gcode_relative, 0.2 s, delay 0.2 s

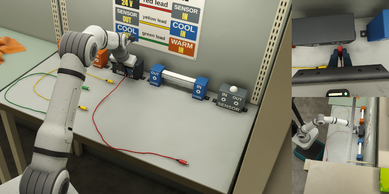R 656 404 54, 38 16 -91, 41 -91 1, 12. Camera -120 -626 917, 52 60 -61, 78 -63 4

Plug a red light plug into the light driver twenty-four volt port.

G91 G1 X3.2 Y1.8 Z0.1 A0.0 B0.0 C0.0 S0.2
